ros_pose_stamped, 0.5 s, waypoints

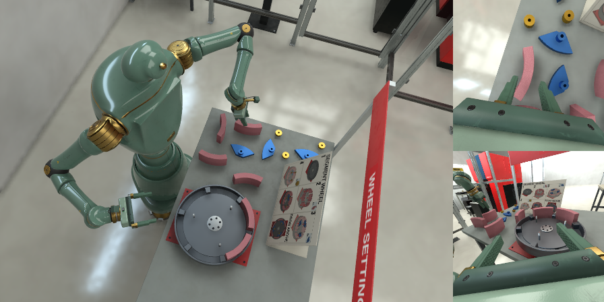R 308 -338 1047, 68 72 -14, 73 -67 13, 110. L 403 284 980, 34 13 -93, 37 -93 0, 44. Base. Camera 688 -519 2307, -18 40 -90, 85 53 6
right_pose: {position: {x: 0.3075, y: -0.3380, z: 1.0474}, orientation: {x: -0.671, y: -0.345, z: -0.619, w: 0.218}}
right_gripper: {position: 0.1100}
left_pose: {position: {x: 0.4026, y: 0.2841, z: 0.9802}, orientation: {x: -0.966, y: -0.184, z: -0.181, w: 0.033}}
left_gripper: {position: 0.0438}
base: {forward: 0.0000, left: 0.0000, turn_left: 0.000}

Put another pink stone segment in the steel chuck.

right_pose: {position: {x: 0.3081, y: -0.3396, z: 1.0467}, orientation: {x: -0.671, y: -0.345, z: -0.619, w: 0.219}}
left_pose: {position: {x: 0.4032, y: 0.2826, z: 0.9804}, orientation: {x: -0.966, y: -0.184, z: -0.181, w: 0.034}}
base: {forward: -0.0029, left: 0.0033, turn_left: 0.008}
